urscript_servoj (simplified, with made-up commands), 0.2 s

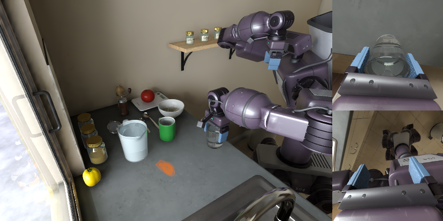R joints 131 15 -46 109 -64 108 -49, 318 140 332, 0 0 -100, 0 -100 0, 94. L joints 58 100 -36 126 98 -83 91, 524 376 87, -1 0 -100, 71 -71 0, 79. Torso joints 154. Camera 535 1087 619, 24 -82 -51, -97 -26 -4
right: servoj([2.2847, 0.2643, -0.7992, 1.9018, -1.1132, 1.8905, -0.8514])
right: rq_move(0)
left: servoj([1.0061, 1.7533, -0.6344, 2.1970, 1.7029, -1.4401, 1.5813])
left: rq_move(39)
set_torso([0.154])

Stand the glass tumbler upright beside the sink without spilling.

right: servoj([2.2834, 0.2654, -0.7993, 1.9035, -1.1135, 1.8901, -0.8512])
left: servoj([0.9043, 1.9628, -0.6509, 2.2453, 1.7897, -1.2660, 1.4687])
left: rq_move(66)
